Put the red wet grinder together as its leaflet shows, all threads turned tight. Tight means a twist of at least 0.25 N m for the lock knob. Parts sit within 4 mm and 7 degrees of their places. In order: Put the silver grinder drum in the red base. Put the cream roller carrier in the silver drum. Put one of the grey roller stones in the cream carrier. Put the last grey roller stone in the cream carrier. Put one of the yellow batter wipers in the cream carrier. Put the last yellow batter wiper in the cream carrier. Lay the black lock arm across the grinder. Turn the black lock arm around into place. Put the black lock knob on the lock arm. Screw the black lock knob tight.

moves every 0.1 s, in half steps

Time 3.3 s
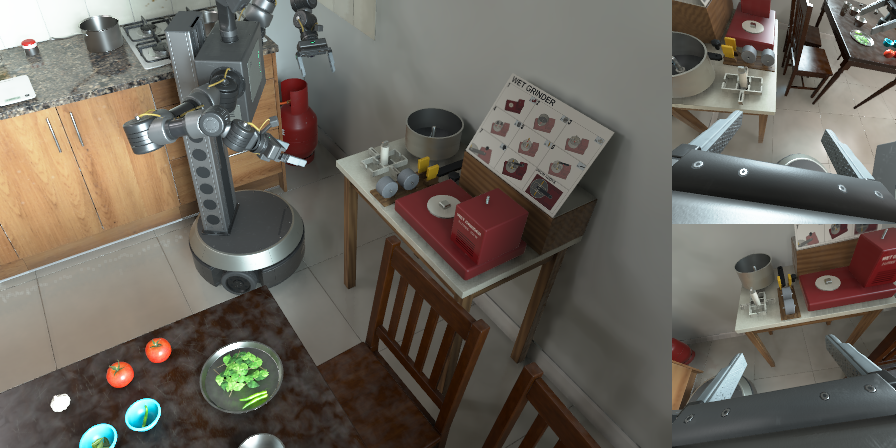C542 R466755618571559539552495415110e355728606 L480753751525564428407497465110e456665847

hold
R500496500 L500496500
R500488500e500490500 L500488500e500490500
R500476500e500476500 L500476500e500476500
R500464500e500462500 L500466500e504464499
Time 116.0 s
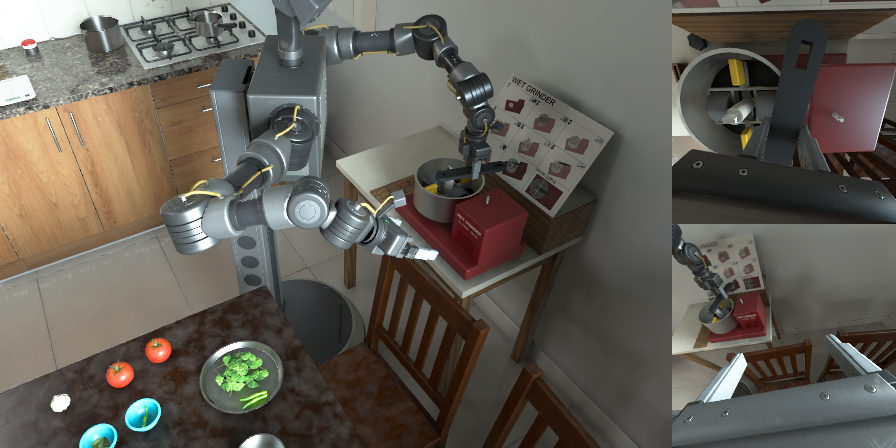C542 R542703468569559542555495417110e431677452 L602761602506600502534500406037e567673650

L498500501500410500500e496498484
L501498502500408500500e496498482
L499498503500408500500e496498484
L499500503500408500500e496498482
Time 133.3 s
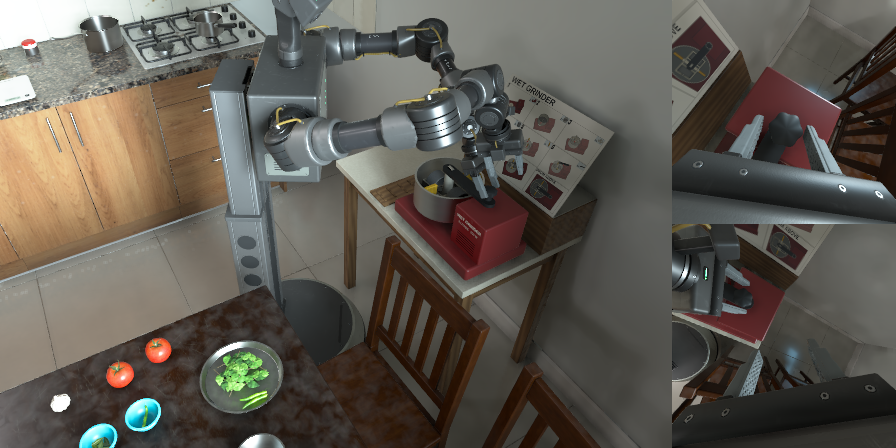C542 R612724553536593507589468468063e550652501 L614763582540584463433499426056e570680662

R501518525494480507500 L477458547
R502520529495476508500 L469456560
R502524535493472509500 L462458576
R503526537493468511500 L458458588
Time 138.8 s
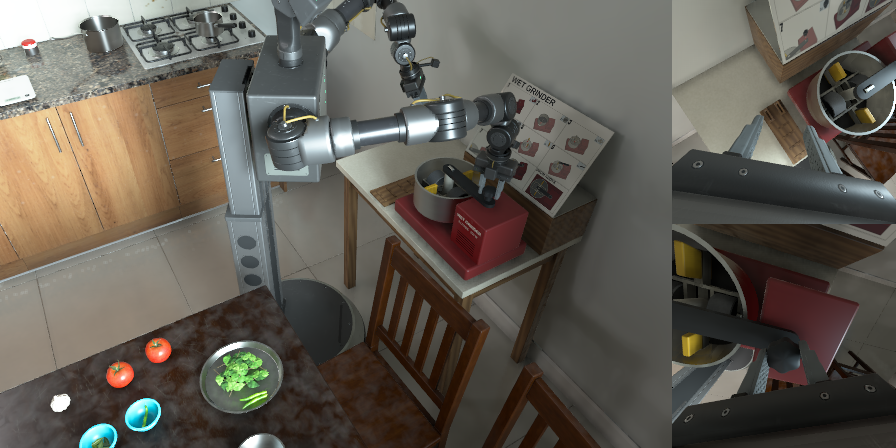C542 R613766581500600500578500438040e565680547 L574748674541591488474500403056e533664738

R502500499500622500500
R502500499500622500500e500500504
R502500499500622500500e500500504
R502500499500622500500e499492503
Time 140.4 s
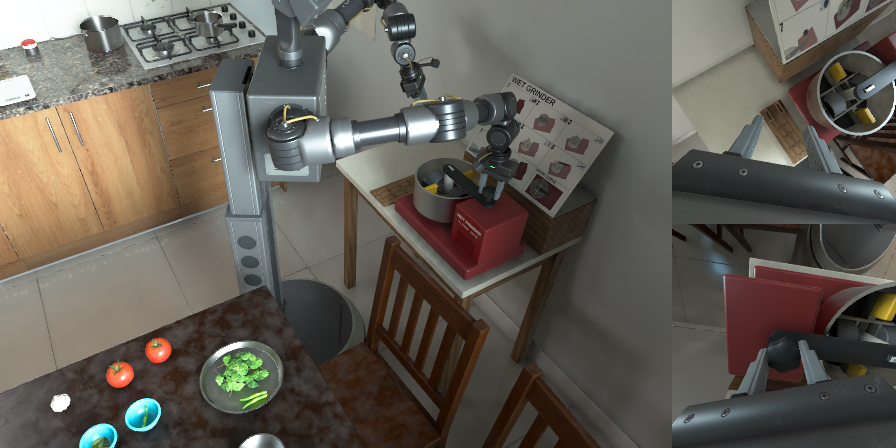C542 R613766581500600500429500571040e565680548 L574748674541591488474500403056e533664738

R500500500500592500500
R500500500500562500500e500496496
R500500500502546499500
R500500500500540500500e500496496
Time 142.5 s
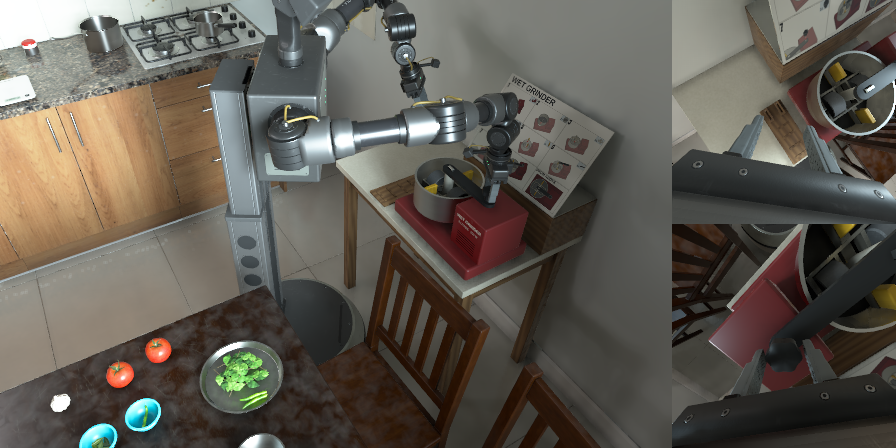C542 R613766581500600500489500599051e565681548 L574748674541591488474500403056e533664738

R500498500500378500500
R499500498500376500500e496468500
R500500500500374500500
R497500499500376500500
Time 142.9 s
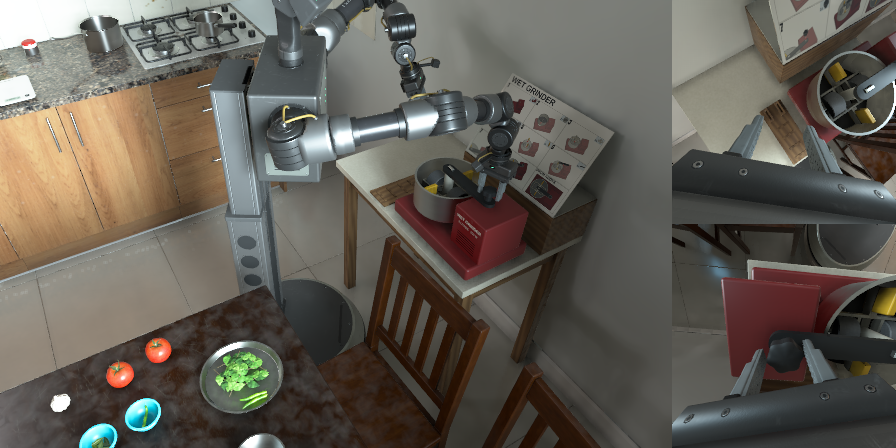C542 R613766581500600500419500559051e564676548 L574748674541591488474500403056e533664738

R498498501500376500500e499492503
R500498500500376500500
R500500500500378500500e501504497
R500500500500376500500
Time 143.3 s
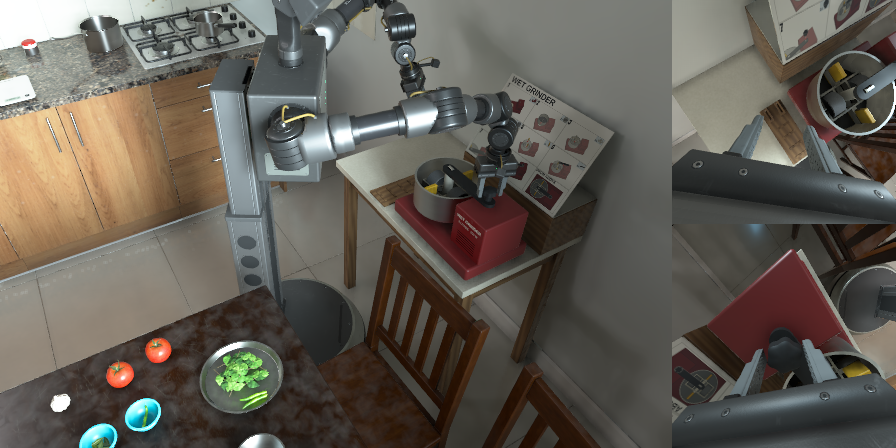C542 R613766581500600500401500490051e564674549 L574748674541591488474500403056e533664738

R500500500500378500500e500502496
R500500500500374500500e500502500
R500500500500376500500e501506497
R500500500500376500500e500500500
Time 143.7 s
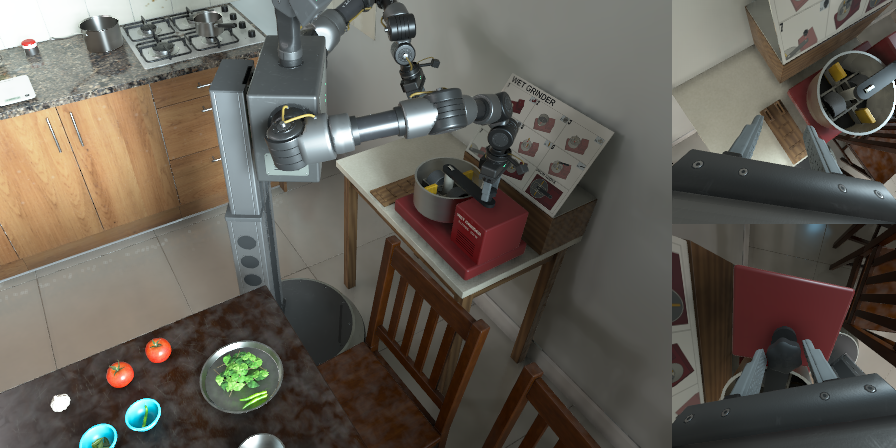C542 R613766581500600500449500414051e564675548 L574748674541591488474500403056e533664738

R500500500500376500500e500500500
R499500498500376500500e500498500
R500500500500376500500e500500500
R500500500500376500500e500500500
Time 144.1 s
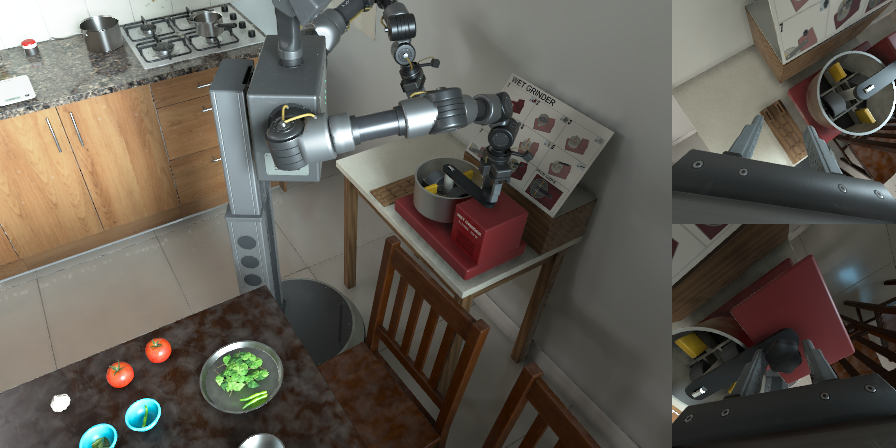C542 R613766581500600500529500404051e564674548 L574748674541591488474499403056e533664738

R500500500500378500500e500502500
R500500500500376500500e499498498
R500500500500374500500e499498498
R499500498500376500500e499496498
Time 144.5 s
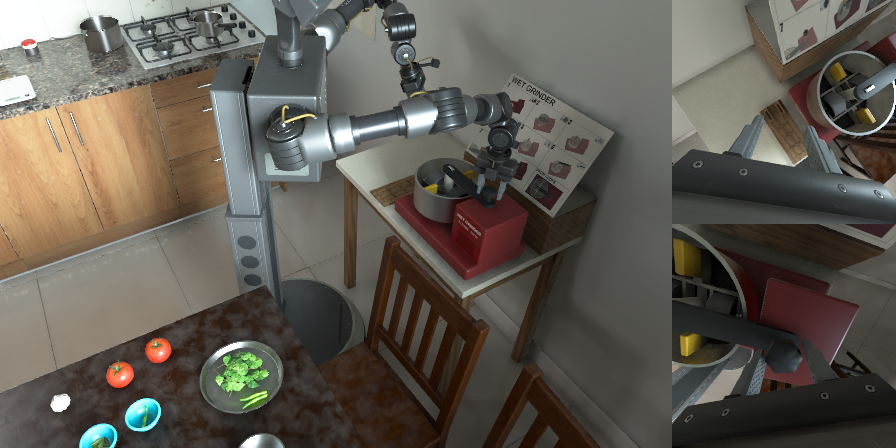C542 R613766581500600500585500448051e564674549 L574748674541591488474500403056e533664738

R499498498500376500500e500498500
R500498500500378500500e500502496
R500500500500378500500
R500500500500376500500
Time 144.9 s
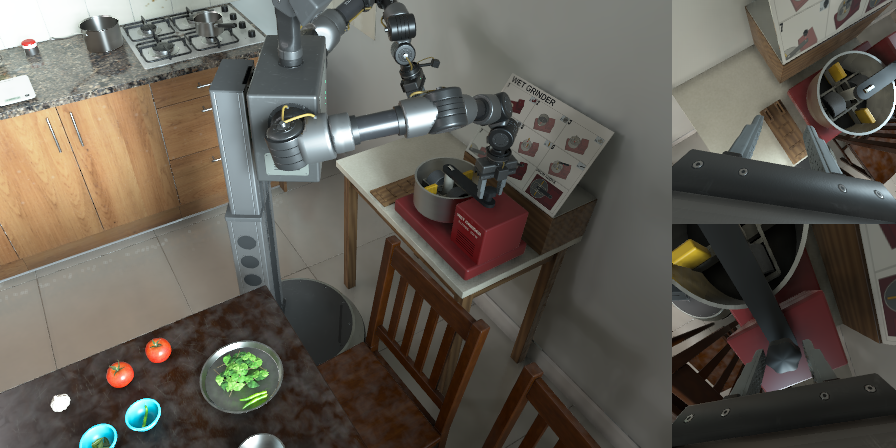C542 R613766581500600500593500537051e564674548 L574748674541591488474500403056e533664738

R500500500500400500500
R498498501500444500500
hold
hold
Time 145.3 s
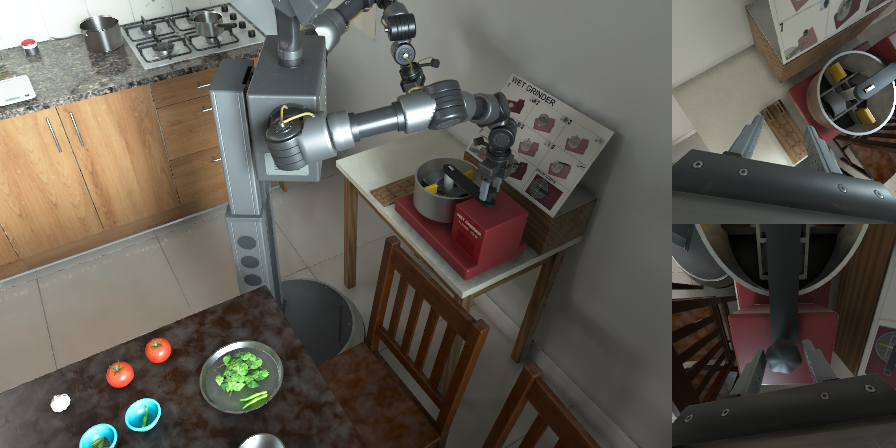C542 R613766582500600500574500567051e563671550 L574748675541591488474499403056e533664738

R501500497500500500460
R499500498500500500460
R500500500500500500460
R500500500500500500490
R500500500500500500490
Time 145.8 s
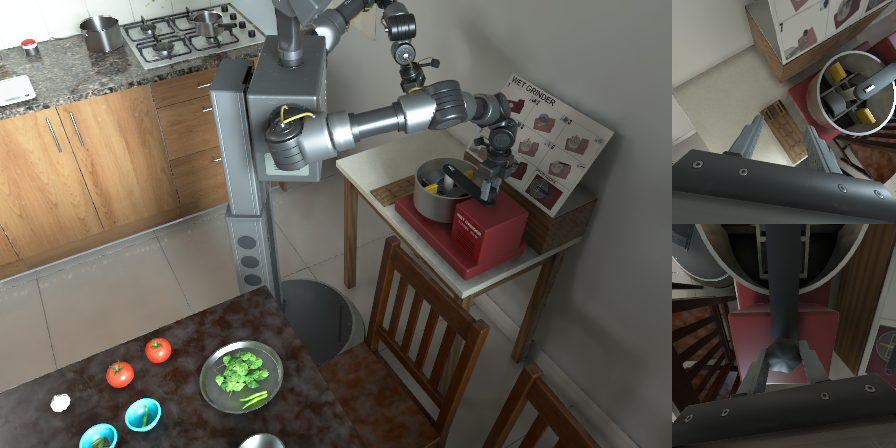C542 R613766581500600500574500567040e563671550 L574748674541591488474500404056e533664738

R500500500500500500490
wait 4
R500500500500546500500
R500500500500592500500
R500500500500620500500
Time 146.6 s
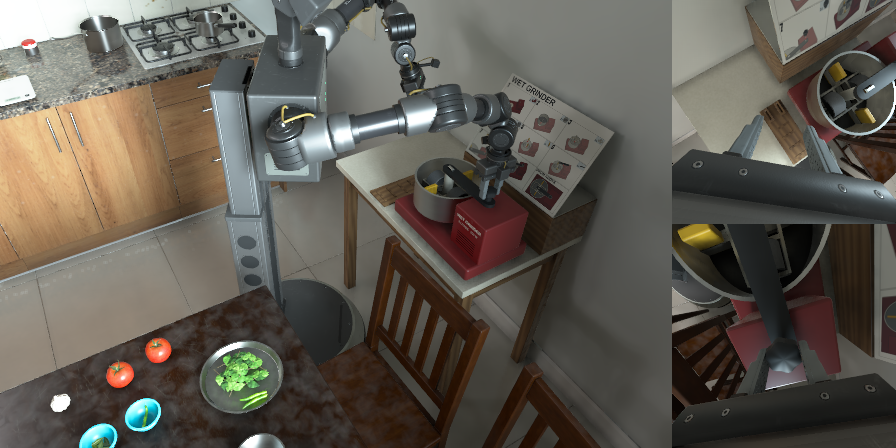C542 R613766581500600500594500535040e563673549 L574748674541591488474500403056e533664738

R501500502500620500500
R501500502500622500500
R501500502500620500500
R501500502500622500500
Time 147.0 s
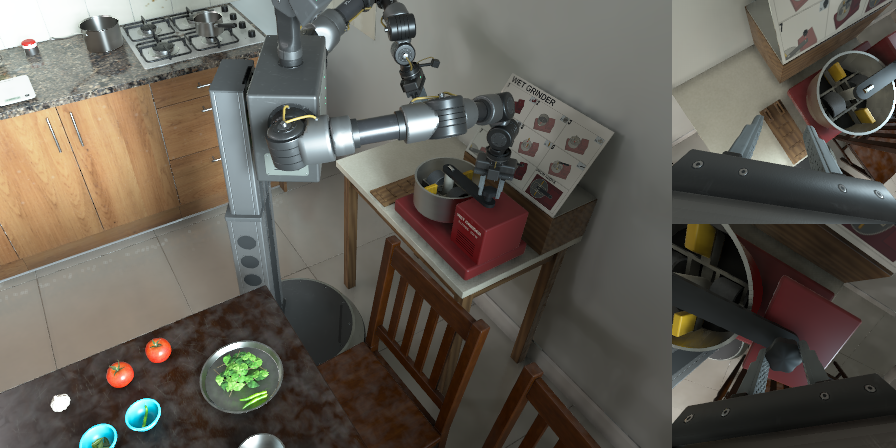C542 R613766581500600500590500457040e564678548 L574748674541591488474500404056e533664738

R503500501500622500500e503520497
R503500501500622500500e501506497
R503500501500622500500e500500500
R503500501500622500500e500500500
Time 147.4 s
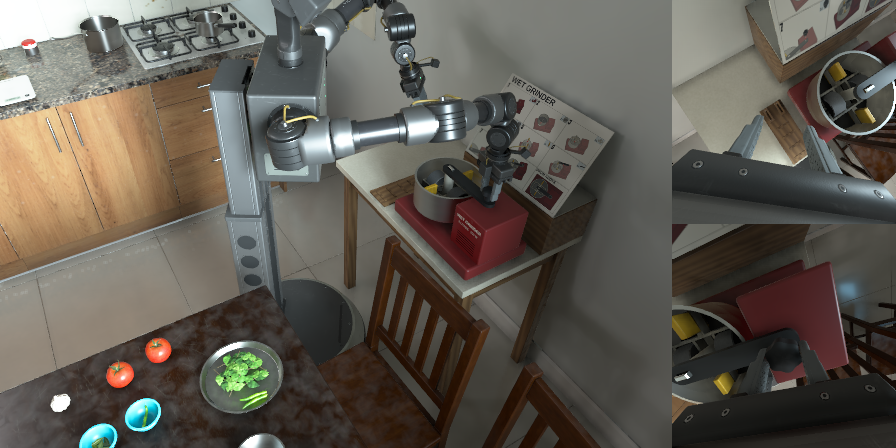C542 R613766581500600500530500405040e565680547 L574748674541591488474500403056e533664738

R503500501500622500500e500498500
R502500499500622500500e500500500
R502500499500622500500e500500500
R502500499500622500500e500500500
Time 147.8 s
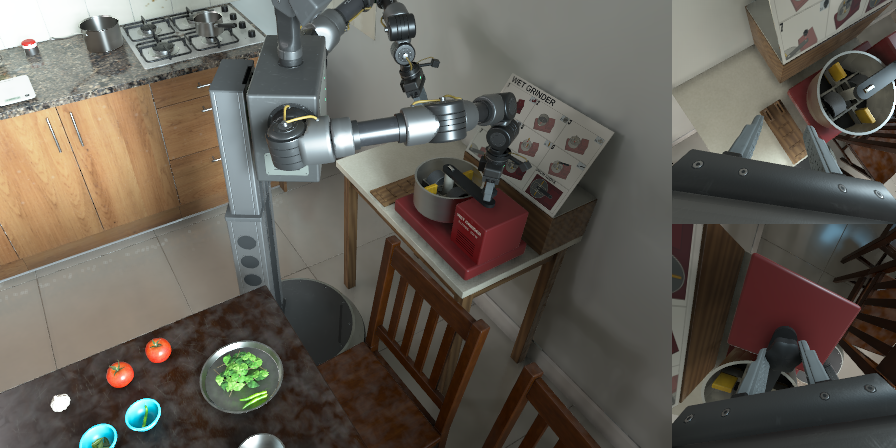C542 R613766581500600500452500412040e565680547 L574748675541591488474499403056e533664738

R502500499500622500500e500500500
R502500499500622500500e500502500
R502500499500622500500e500500500
R502500499500622500500e500500500
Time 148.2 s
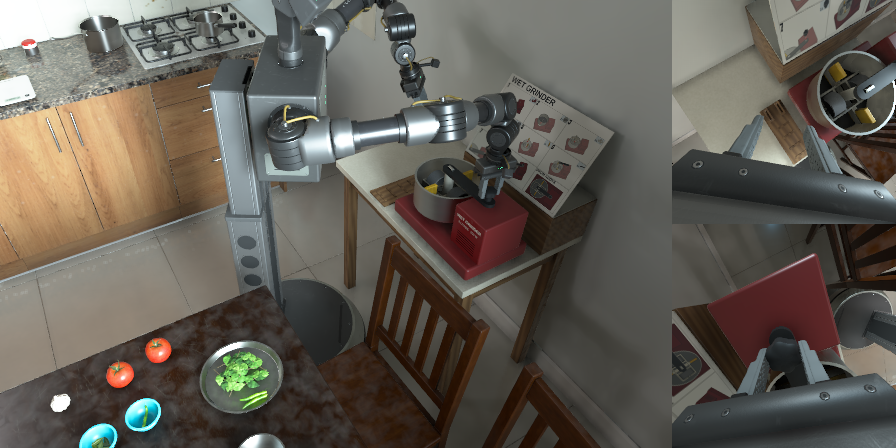C542 R613766582500600500406500466040e565680547 L574748675541591488474500403056e533664738

R501500497500622500500e500498500
R501500497500622500500e500500500
R501500497500616500500
R501500497500592500500e500502500
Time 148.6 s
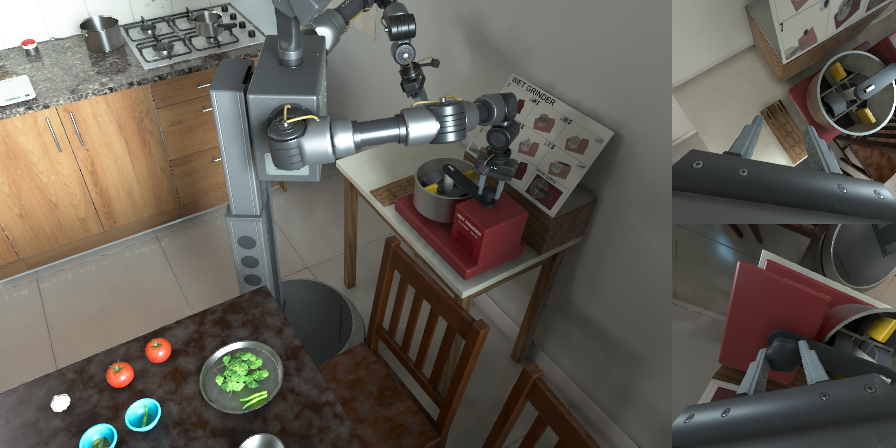C542 R613766582500600500410500544040e565681547 L574748675541591488474499403056e533664738

R501500497500564500500
R499500498500546500500
R499500498500540500500e500502500
R499500498500540500500
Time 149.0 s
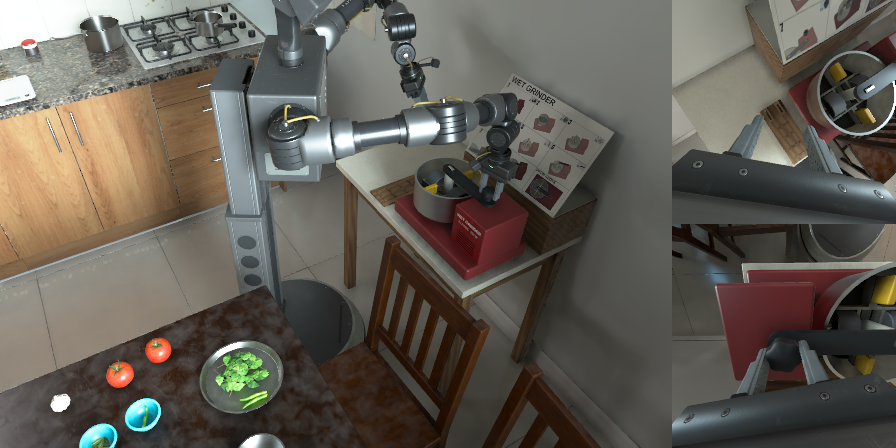C542 R613766582500600500435500576040e565681547 L574748675541591488474499403056e533664738

R499500498500544500500e499492503
R499500498500570500500e499492503
R499500498500598500500
R499500498500616500500e500506500
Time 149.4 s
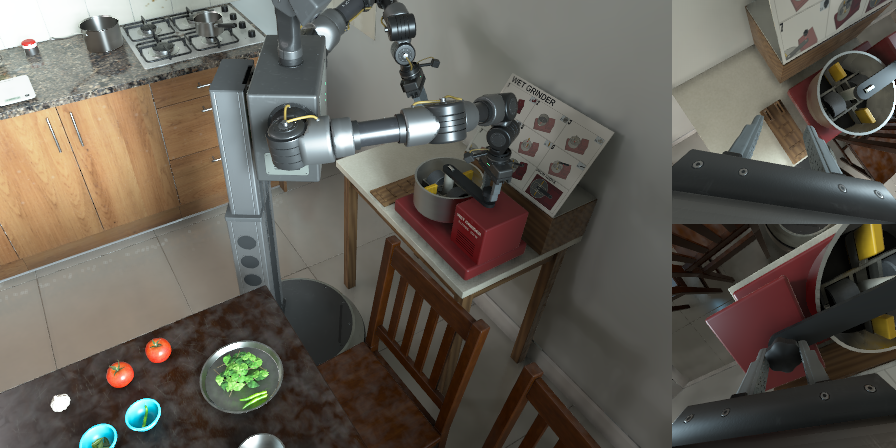C542 R613766581500600500471500596040e565681547 L574748675541591488474499403056e533664738

R499500498500614500500
R500500500500578500500
hold
hold
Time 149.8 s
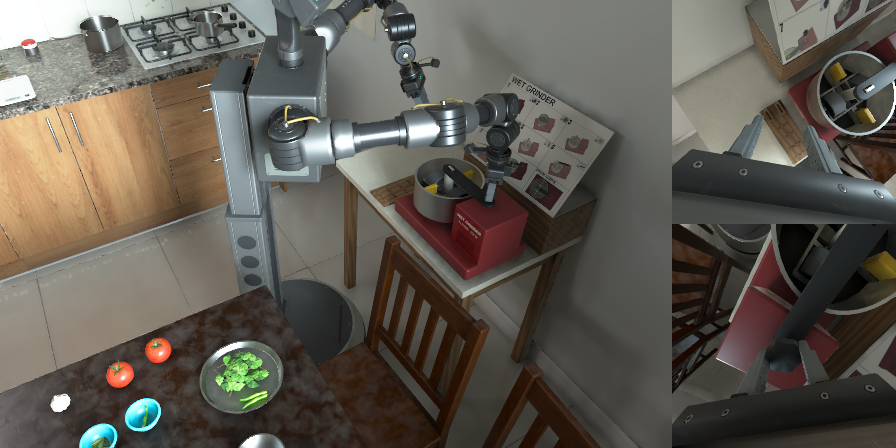C542 R613766581500600500525500597040e565683547 L574748674541591488474500404056e533664738

hold
R500500500500500500511
hold
hold
hold
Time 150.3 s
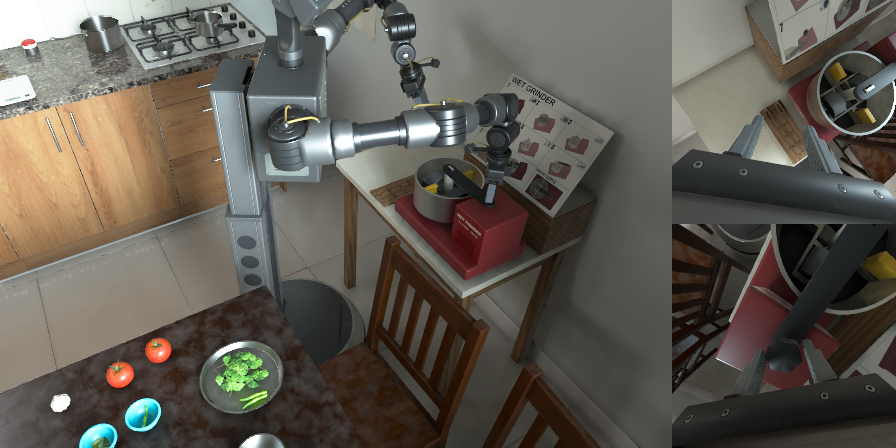C542 R613766581500600500525500597051e565683547 L574748674541591488474500404056e533664738

R500500500500492500500
R498500501500454500500
R498500501500412500500e498478501
R500500500500384500500
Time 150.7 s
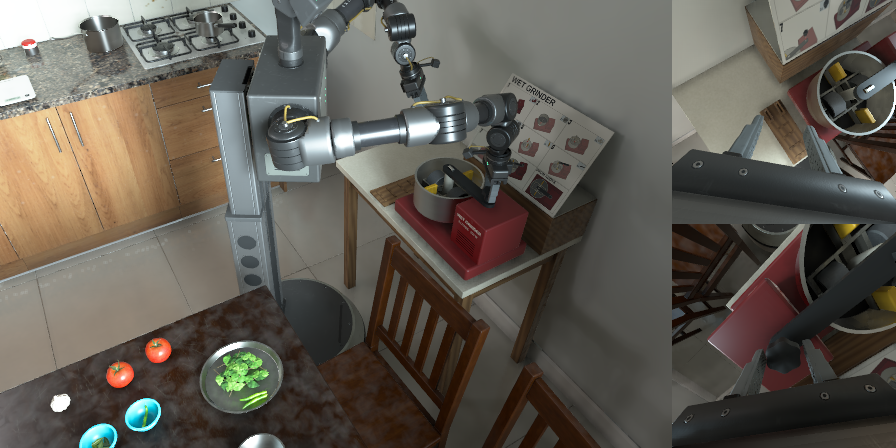C542 R613767581500600500488500599051e565681547 L574748674541591488474499403056e533664738

R499498498500380500500
R499498498500378500500e495470504
R499500498500378500500
R500500500500378500500e497484503
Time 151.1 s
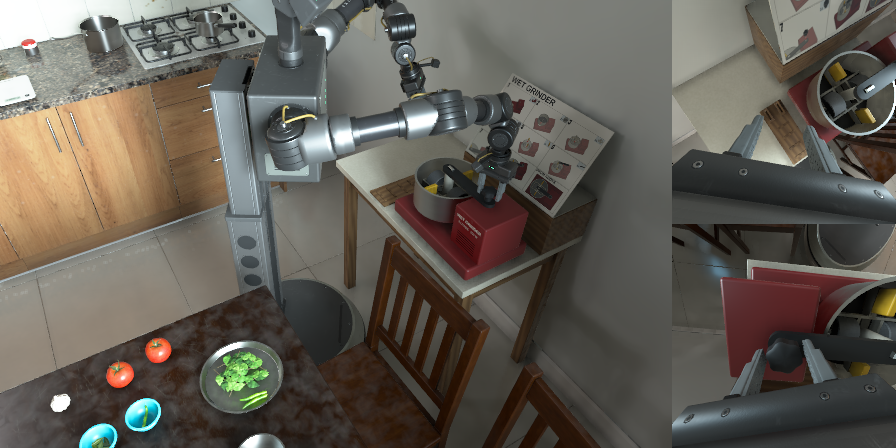C542 R613767581500600500419500559051e564675548 L574748674541591488474500403056e533664738

R500500500500378500500e499496498
R500500500500378500500e500500500
R500500500500378500500e499498498
R500498500500380500500e500500500
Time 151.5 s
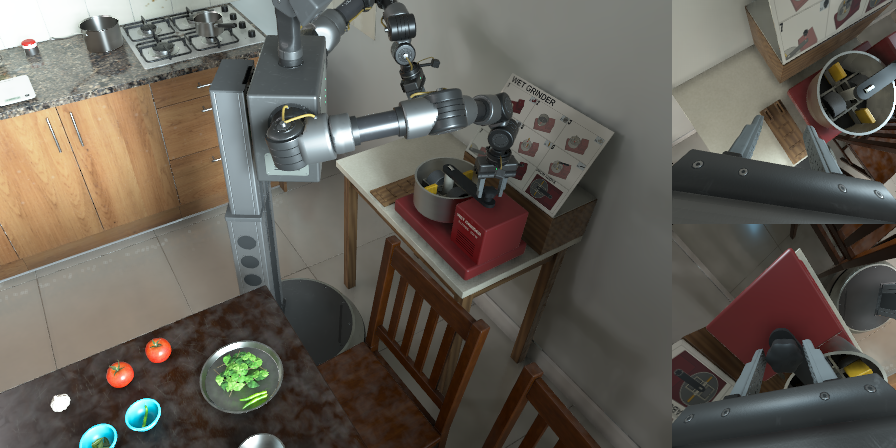C542 R613767581500600500402500481051e564675548 L574748674541591488474500403056e533664738

R500500500500376500500
R500500500500378500500e500500500
R500500500500376500500e500504496
R500500500500378500500
